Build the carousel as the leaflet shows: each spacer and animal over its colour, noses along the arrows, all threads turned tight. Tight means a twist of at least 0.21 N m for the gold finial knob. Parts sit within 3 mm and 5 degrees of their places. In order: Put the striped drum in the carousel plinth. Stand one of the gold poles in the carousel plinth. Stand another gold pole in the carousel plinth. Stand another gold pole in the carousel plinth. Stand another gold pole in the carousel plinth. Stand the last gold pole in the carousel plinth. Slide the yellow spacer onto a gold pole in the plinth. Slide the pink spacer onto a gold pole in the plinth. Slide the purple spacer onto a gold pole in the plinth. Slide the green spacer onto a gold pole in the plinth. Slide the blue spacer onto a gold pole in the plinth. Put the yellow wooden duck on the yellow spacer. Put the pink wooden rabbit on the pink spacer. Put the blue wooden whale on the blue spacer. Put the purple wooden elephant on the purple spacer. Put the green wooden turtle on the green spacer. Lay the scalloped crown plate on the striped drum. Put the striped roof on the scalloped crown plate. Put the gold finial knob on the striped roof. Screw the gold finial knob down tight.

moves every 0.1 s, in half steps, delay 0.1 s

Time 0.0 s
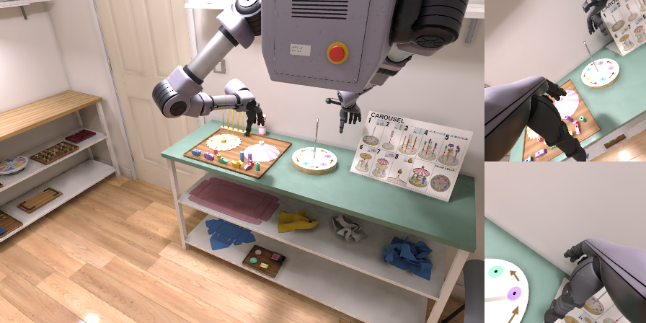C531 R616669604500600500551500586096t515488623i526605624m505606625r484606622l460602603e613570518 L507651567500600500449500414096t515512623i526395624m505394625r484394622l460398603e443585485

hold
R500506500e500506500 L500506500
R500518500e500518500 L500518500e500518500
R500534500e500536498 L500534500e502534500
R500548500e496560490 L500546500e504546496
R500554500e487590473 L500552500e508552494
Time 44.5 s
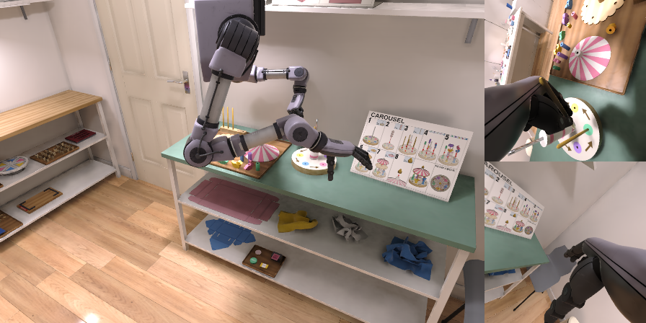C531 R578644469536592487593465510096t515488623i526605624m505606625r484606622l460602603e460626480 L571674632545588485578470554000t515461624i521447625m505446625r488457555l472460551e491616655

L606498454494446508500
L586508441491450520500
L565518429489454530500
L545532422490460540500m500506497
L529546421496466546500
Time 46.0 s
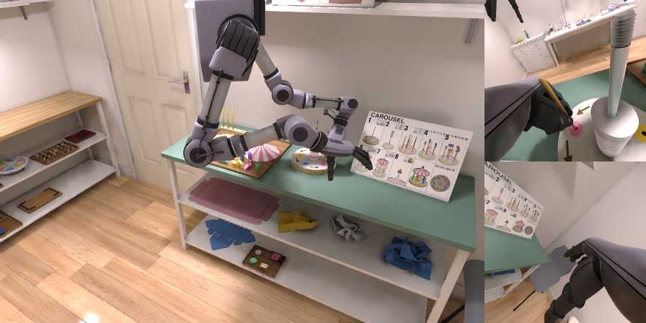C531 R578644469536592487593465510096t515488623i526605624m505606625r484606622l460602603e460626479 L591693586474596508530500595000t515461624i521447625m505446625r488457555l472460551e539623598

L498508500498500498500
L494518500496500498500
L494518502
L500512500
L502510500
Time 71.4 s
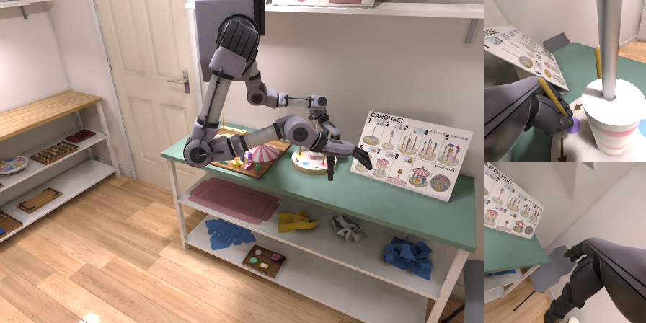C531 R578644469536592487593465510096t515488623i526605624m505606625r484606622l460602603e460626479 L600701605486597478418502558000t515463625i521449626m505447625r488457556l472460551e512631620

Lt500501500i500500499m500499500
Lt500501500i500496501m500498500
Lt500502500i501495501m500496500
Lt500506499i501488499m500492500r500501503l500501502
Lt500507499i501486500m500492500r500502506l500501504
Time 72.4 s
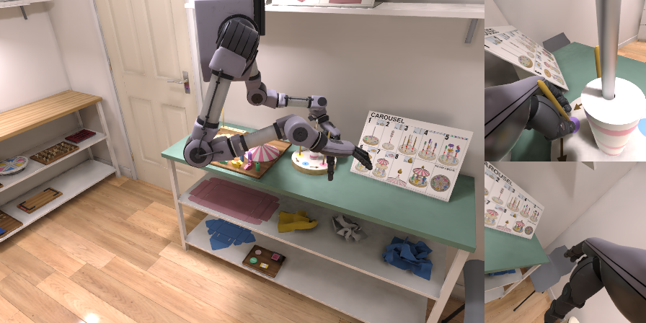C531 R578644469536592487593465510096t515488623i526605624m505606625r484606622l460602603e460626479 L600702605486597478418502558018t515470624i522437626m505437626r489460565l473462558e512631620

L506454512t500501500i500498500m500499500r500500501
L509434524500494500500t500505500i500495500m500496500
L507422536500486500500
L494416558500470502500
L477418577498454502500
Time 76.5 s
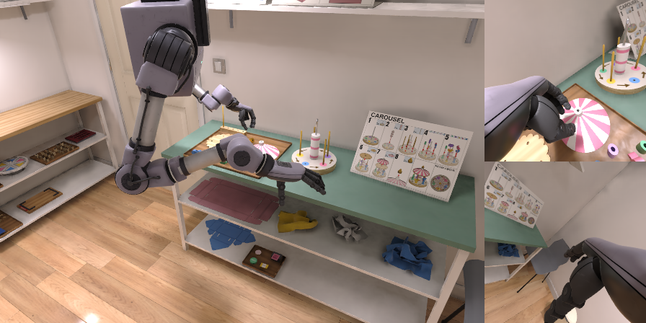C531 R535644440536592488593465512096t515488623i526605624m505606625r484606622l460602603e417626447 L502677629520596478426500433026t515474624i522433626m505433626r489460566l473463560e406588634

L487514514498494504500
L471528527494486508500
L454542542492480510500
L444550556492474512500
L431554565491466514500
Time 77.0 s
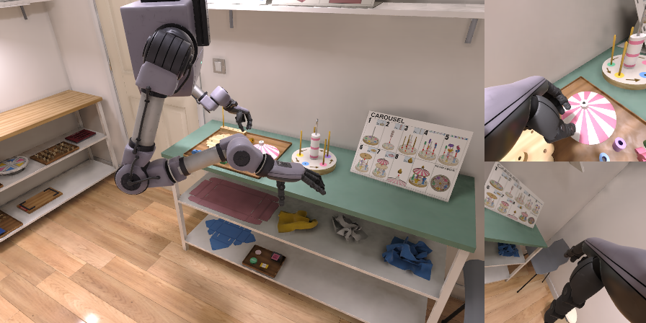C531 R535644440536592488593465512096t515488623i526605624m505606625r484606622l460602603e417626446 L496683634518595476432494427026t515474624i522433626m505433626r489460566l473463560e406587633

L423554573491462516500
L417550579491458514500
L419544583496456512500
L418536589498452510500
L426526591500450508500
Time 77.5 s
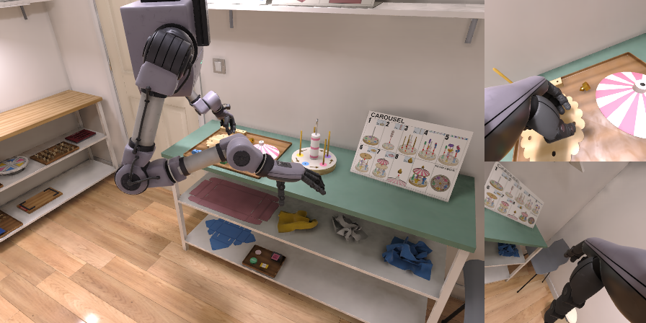C531 R535644440536592488593465512096t515488623i526605624m505606625r484606622l460602603e417626446 L475697654515595474465481408026t515474624i522433626m505433626r489460566l473463560e405587633

L434514601506446506500
L448504604512444502500
L468490605516446497500
L486480606518446493500
L500472596520452491500
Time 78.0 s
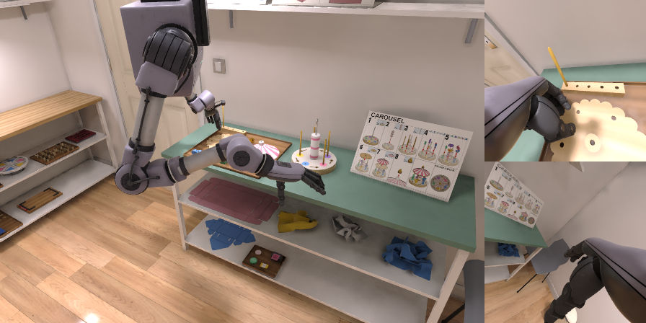C531 R535644440536592488593465513096t515488623i526605624m505606625r484606622l460602603e417626446 L459700681523597489513486402026t515474624i522433626m505433626r489460566l473463560e408587635

L509470580520458491500
L512474559518468491500
L510478542514478493500
L505488520506488496500
L502496506
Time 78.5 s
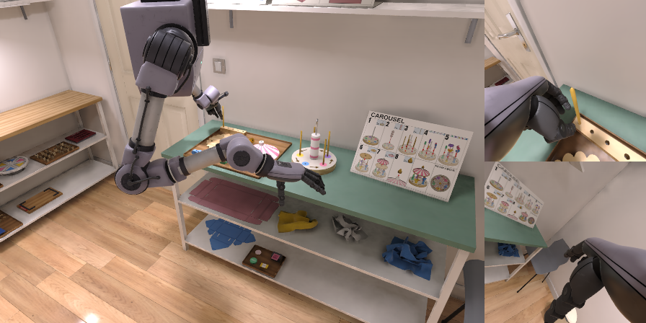C531 R535644440536592488593465512096t515488623i526605624m505606625r484606622l460602603e417626446 L460693702531594514546498411026t515474624i522433626m505433626r489460566l473463560e414587639

L502500500502500500500
hold
hold
L504516504
L510532506
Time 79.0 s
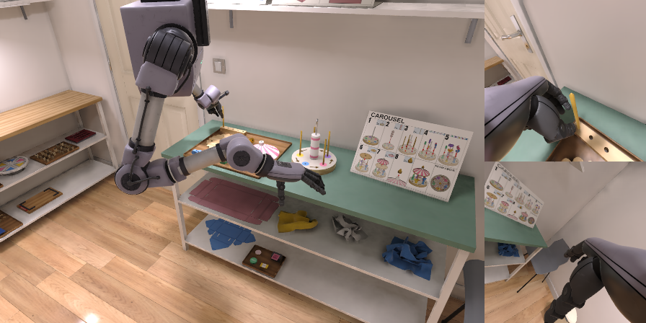C531 R535644440536592488593465512096t515488623i526605624m505606625r484606622l460602603e417626446 L460692703531594515547499412026t515474624i522433626m505433626r489460566l473463560e414588639

L514542505
L514540507
L510532504
L508522502500500500500t500498500i500503500m500503500
L504512502t500495500i499506500m500506500
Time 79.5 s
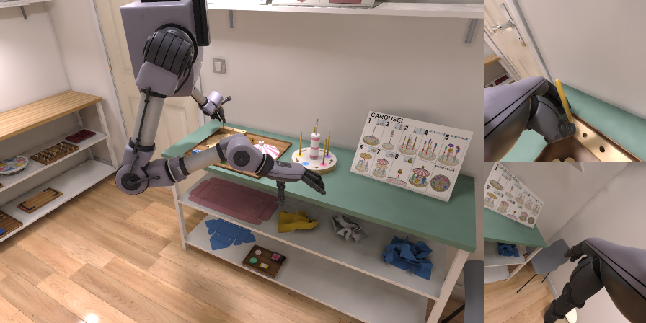C531 R535644440536592488593465512096t515488623i526605624m505606625r484606622l460602603e417626447 L463702704531594515547498412026t515474624i522433626m505433626r489460566l473463560e420601631

Li499506500
Lt500495500i499507499m500506499
Lt500496500i499507499m500506499
Lt500496500i499506500m500505500
Lt500496500i500504500m500504500
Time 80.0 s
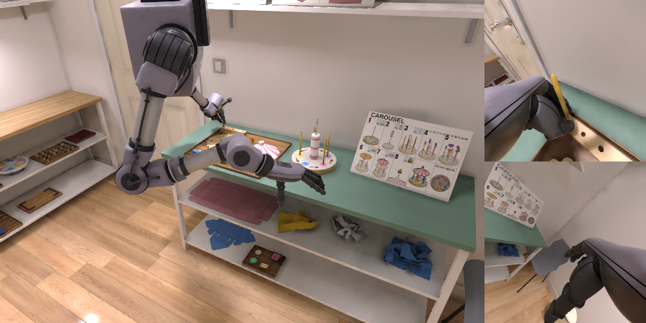C531 R535644440536592488593465512096t515488623i526605624m505606625r484606622l460602603e417626446 L464704705531594515547498412012t515468624i521441625m505441625r489460566l473463560e421603630

Lt500496500i500505500m500504500
Lt500496500i500505500m500505500
Lt500495500m500505500
Lt501497499i500501499m500501499
Lt501492497i500503498m500502498r500499498l500500498
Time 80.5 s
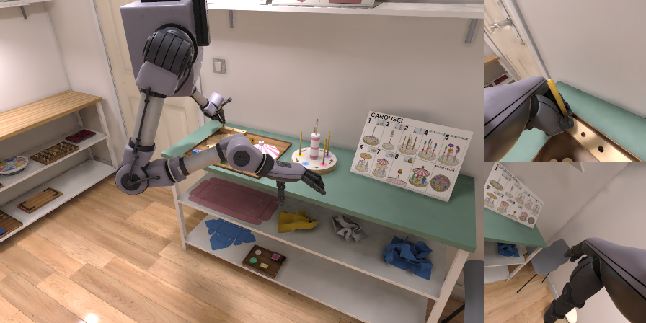C531 R535644440536592488593465512096t515488623i526605624m505606625r484606622l460602603e417626446 L464703705531594515547499412002t515464625i521447626m505447626r489460566l473463560e421603630

L500498500t501491497r500500497
L500482500t501491497i500505498m500504498l500500497
L502464498m500505498r500500497
L504458492r500500497l500500498
L511460480l500500498
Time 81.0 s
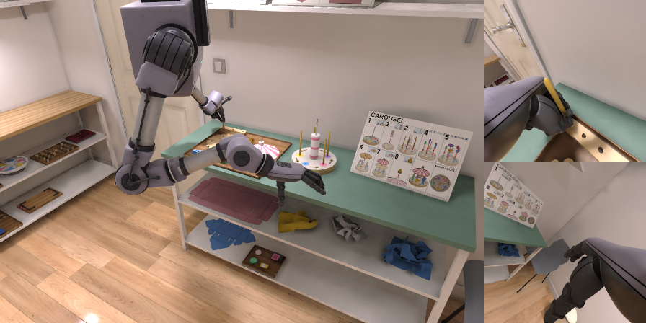C531 R535644440536592488593465512096t515488623i526605624m505606625r484606622l460602603e417626446 L464700705531594515547499412000t515462624i521448625m505446625r489460563l473463557e419599633

L526466457r500500497l500500498
L541470434
L556472414t500493498r500499497l500499498
L564474409
L568478405
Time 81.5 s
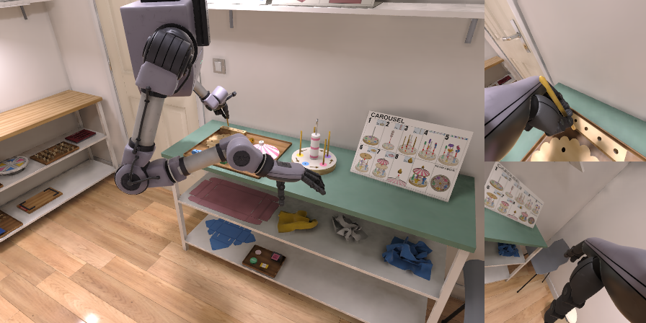C531 R535644440536592488593465512096t515488623i526605624m505606625r484606622l460602603e417626446 L473690691531594515547499412000t515462624i521448625m505446625r489460558l473462554e415589638

L570478403498504500500m500505497r500499499l500499498
L572478403498512500500
L574478403500522502500
L572482407500526502500i500503499r500499499l500499499
L574482403500530502500
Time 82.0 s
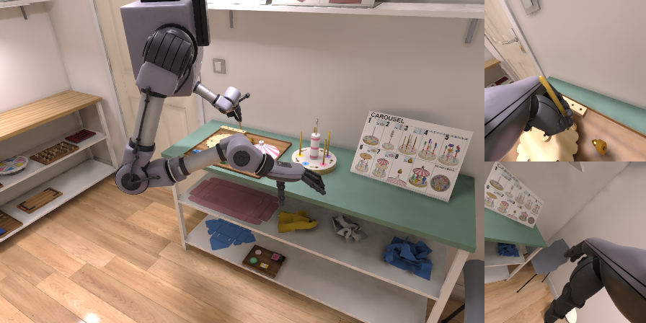C531 R535644440536592488593465512096t515488623i526605624m505606625r484606622l460602603e417626447 L491683665531594512540499408000t515462624i521448625m505446625r488458557l472461552e414600629

L574486407500530502500
L578488407498530500500
L578490409500528500500
L580492409500530502500
L582498409500530502500
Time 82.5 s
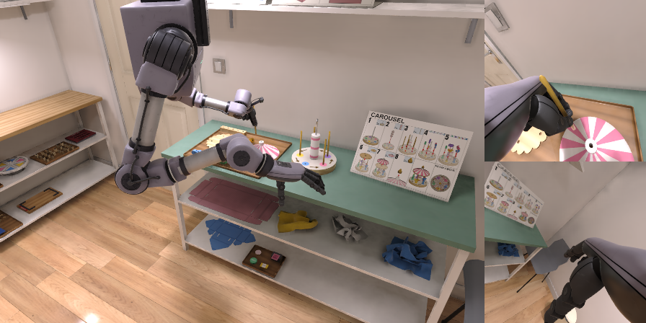C531 R535644440536592488593465512096t515488623i526605624m505606625r484606622l460602603e417626447 L512679639532595503513499401000t515462624i521448625m505446625r488457556l472460551e420620607

L584502415500528500500
L585506417500528500500
L589512420500530502500
L593518422500530502500
L591522428500530500500
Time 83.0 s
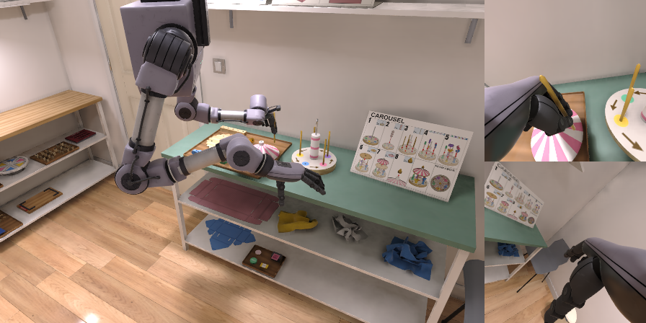C531 R535644440536592488593465512096t515488623i526605624m505606625r484606622l460602603e417626447 L536681615529596495485499401000t515462624i521448625m505446625r488457556l472460551e437632581

L593526428500530500500
L591528432500528500500
L585530437500526500500
L572532447500522500500
L552532462500518500500
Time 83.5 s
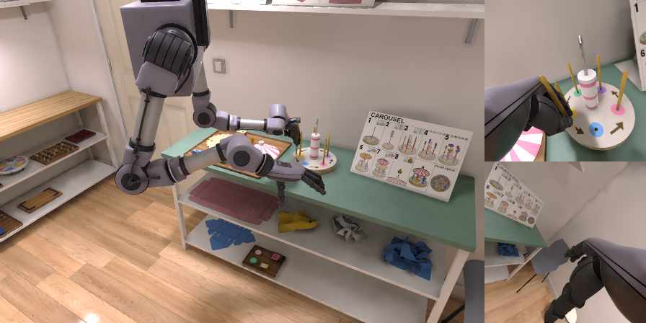C531 R535644440536592488593465512096t515488623i526605624m505606625r484606622l460602603e417626447 L561688596526596488459500409000t515462624i521448625m505446625r488457556l472460551e458634567

L531530475500514500500
L512520490
hold
L498500502
hold
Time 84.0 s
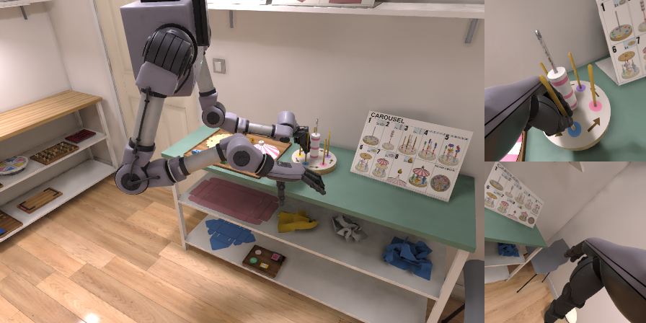C531 R535644440536592488593465512096t515488623i526605624m505606625r484606622l460602603e417626447 L569693589524596486450500413000t515462624i521448625m505446625r488457556l472460551e465633565

hold
L500508502504500498500
L500514502508500496500
L500514500508500496500
L500512500
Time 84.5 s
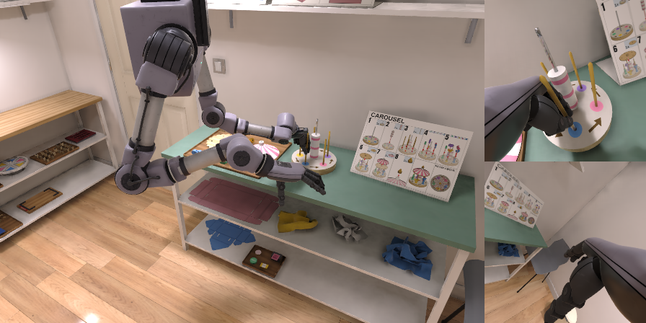C531 R535644440536592488593465512096t515488623i526605624m505606625r484606622l460602603e417626446 L569695590525596489450503413000t515462624i521448625m505446625r488457556l472460551e465633565

L500510500502500498500
L500510502
L500510500
L500510500
hold
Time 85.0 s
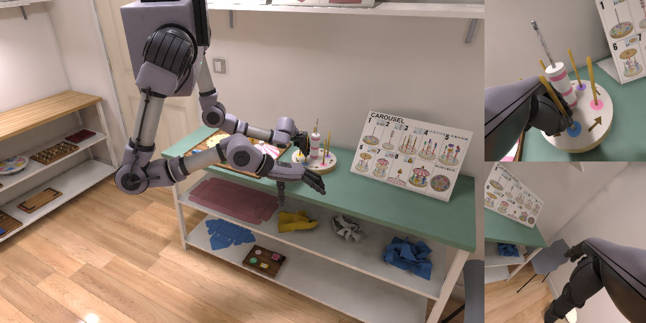C531 R535644440536592488593465512096t515488623i526605624m505606625r484606622l460602603e417626446 L569698590527596491450505413000t515462624i521448625m505446625r488457556l472460551e465632565

hold
L500500502
hold
hold
hold
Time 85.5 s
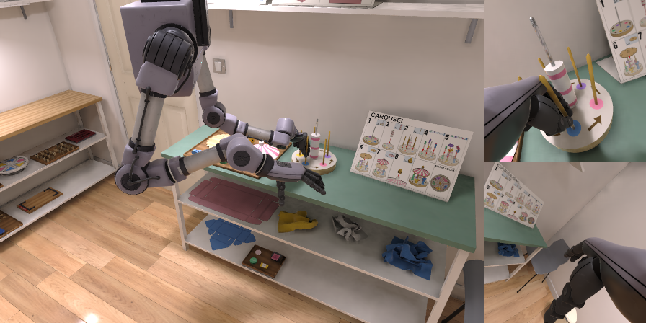C531 R535644440536592488593465512096t515488623i526605624m505606625r484606622l460602603e417626446 L569699590527596491450505413000t515462624i521448625m505447625r488457556l472460551e466632565

hold
L500500502
hold
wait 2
L500508502504500500500t500495499
L500516500t500496499i500502500r500500501l500500501
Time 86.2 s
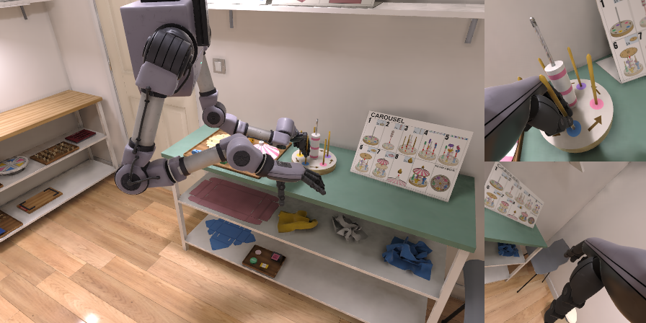C531 R535644440536592488593465512096t515488623i526605624m505606625r484606622l460602603e417626446 L569699590527596491450506413000t515462624i521448625m505447625r488457556l472460551e466632565

L498518500504500500500m500504498
L498514500m500503499
L498508500500500500500t500498499i500501499m500501500
Lt500500499i500500499m500499500r500500499l500500499
Lt500501500i500499499m500499500
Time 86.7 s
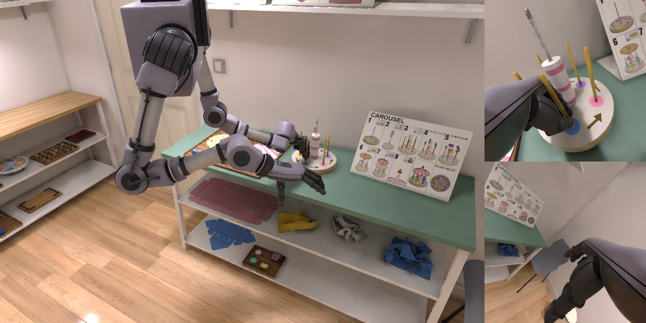C531 R535644440536592488593465512096t515488623i526605624m505606625r484606622l460602603e417626447 L569702590527596493450508413000t515463624i521448625m505447625r488457557l472460552e467632565

Li500499500m500498500
Lt500501500i500499500m500498500
Lt500503500i500497500m500496500
Lt500507500i501490500m500493500r500501503l500501502
Lt500506500i501490500m500493501r500502506l501502505
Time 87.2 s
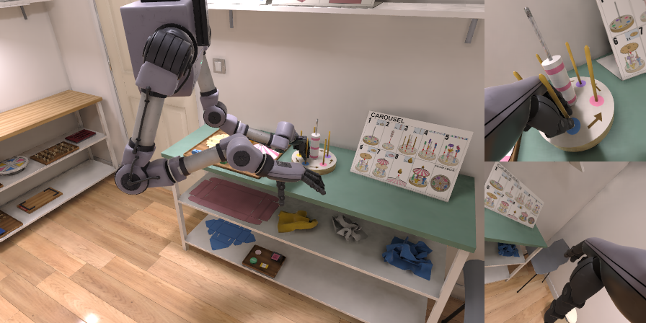C531 R535644440536592488593465512096t515488623i526605624m505606625r484606622l460602603e417626446 L569702590527596493450507413007t515466624i521445625m505444624r488457556l472460551e467632566

Lt500503500i501493500r500502508l501502506
L500496500i500498500l500501505
L494478502t500499500m500499500r500501504l500500504
L486460503t500501500i500499500m500497500
L474446509500504498500t500505500i500495500m500494500r500500502
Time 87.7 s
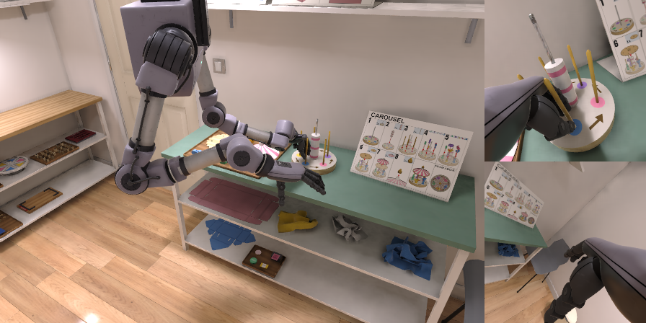C531 R535644440536592488593465512096t515488623i526605624m505606625r484606622l460602603e417626446 L568699590527596493450507414018t515470624i522436625m505438625r489460565l473462558e466633565

L459446516498514498500t500508500i501492500m500491500
L429468531496530500500t500508500i501492500m500491500
L402494544494546498500t500506500
L388506549494554498500
L386508549492558498500
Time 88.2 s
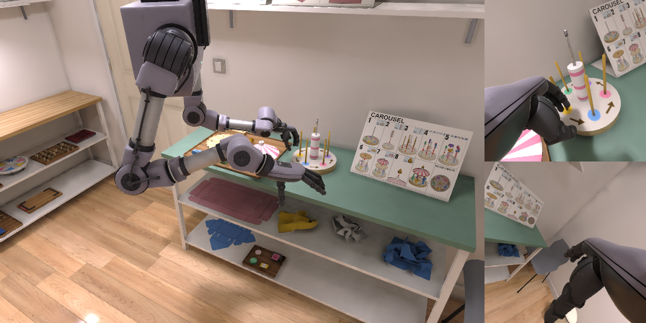C531 R535644440536592488593465513096t515488623i526605624m505606625r484606622l460602603e417626446 L550691597525595483429506429037t515479624i523427625m505427625r489460566l473462559e444634573

L392510548490558498500
L392510548490556498500
L398510546492552500500
L404512544492548502500
L416510539492542502500
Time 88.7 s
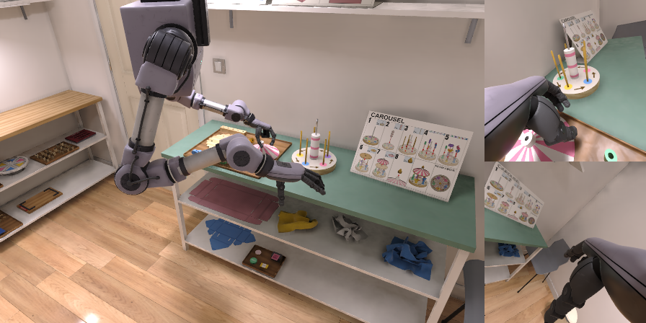C531 R535644440536592488593465513096t515488623i526605624m505606625r484606622l460602603e417626446 L520693609513593466404504473038t515480624i523427625m505426625r489460566l473462559e417618609

L427510535494536504500
L439510530494532504500
L439510530494532504500
L437508533496530504500
L435510533496532504500
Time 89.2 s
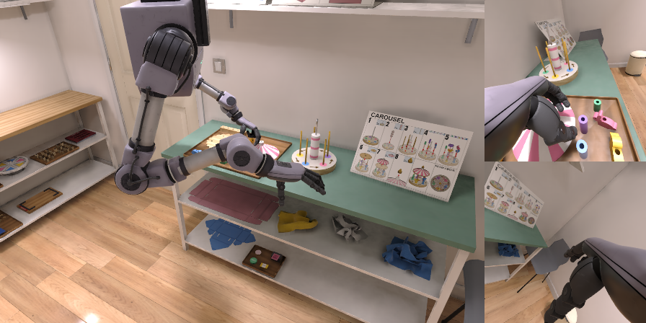C531 R535644440536592488593465512096t515488623i526605624m505606625r484606622l460602603e417626446 L500696616499591459400501506038t515480624i523427625m505426625r489460566l473462559e418597634

L435510531496534504500
L423512535496526504500
L400518542498514502500
L394524542498506502500
L407526534
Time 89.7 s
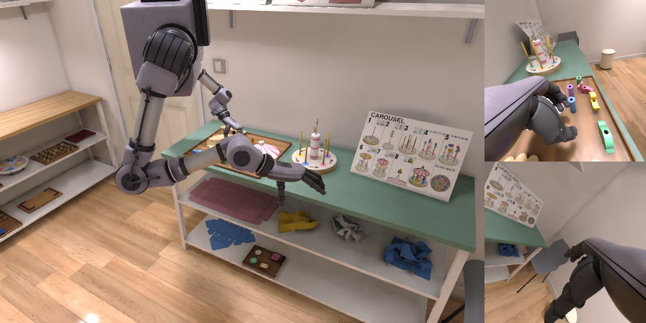C531 R535644440536592488593465512096t515488623i526605624m505606625r484606622l460602603e417626446 L477699625488590458404500527038t515480624i523427625m505426625r489460566l473462559e422587643

L427528519
L448528510
L472520503
L490508502
L498502502
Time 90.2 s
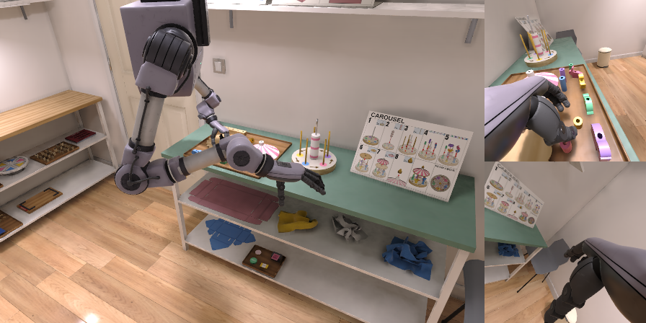C531 R535644440536592488593465512096t515488623i526605624m505606625r484606622l460602603e417626446 L462705628488590458404500528038t515480624i523427625m505426625r489460566l473462559e418590639

hold
hold
L500510494
L498522488
L497532484
L497532484
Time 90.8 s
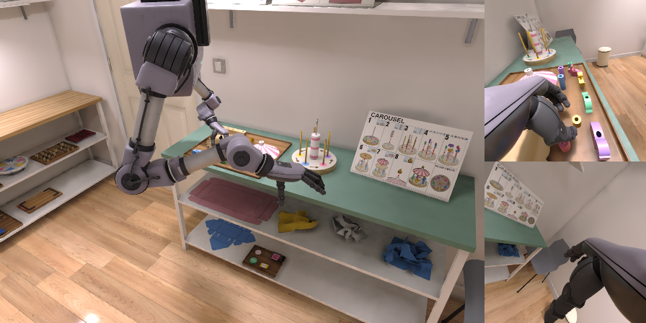C531 R535644440536592488593465512096t515488623i526605624m505606625r484606622l460602603e417626447 L462708627488590458404500528038t515480624i523427625m505426625r489460566l473462559e418593637

L499528486502502500500
L498522490t500499500m500501500
L498514494500500500500t500495500i500503500m500504500
Li500504500m500505500
Lt500495500m500505500
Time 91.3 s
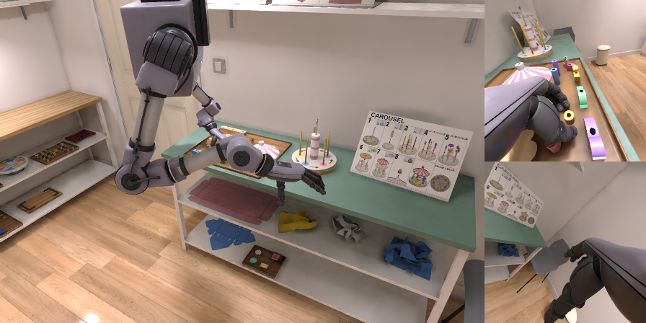C531 R535644440536592488593465512096t515488623i526605624m505606625r484606622l460602603e417626447 L462715624488590458404500528034t515477624i523428625m505428625r489460566l473462559e418600632

Lt500496500i500504500m500505500
Lt500496500i500504500m500505500
Lt500496500i500504500m500505500
Lt500496500i500504500m500505500
Lt500496500i500504500m500505500
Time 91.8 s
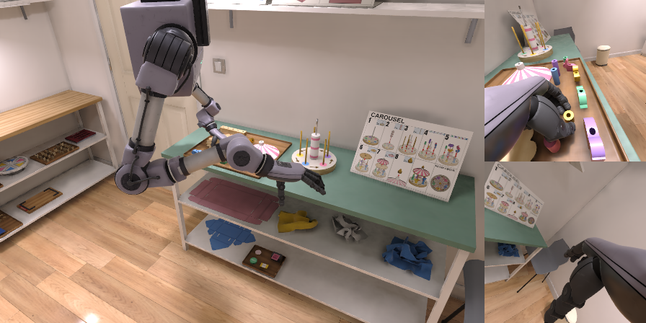C531 R535644440536592488593465512096t515488623i526605624m505606625r484606622l460602603e417626446 L461715624487590458404500528022t515472624i522434625m505435625r489460566l473462559e418600632

Lt500496500i500504500m500505500
Lt500496500i500504500m500505500
Lt500501500i500499500m500505500
Lt500496499i500501499m500501499
Lt501493498i500503499m500501499r500500497l500500498
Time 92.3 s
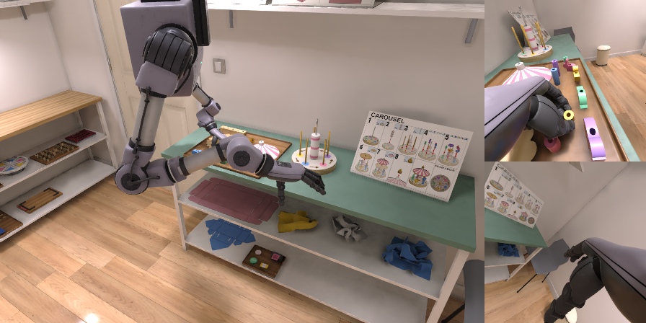C531 R535644440536592488593465512096t515488623i526605624m505606625r484606622l460602603e417626446 L462715624487590458404500528015t515469625i522437626m505441626r489460566l473462559e418600632

Lt500494499i500502500
L504488500i500503500r500500497l500500497
L508472500t500497499i500504499r500500497
L526462499502498500500i500505499m500502500r500499498l500499498
L550462496502494498500r500499498
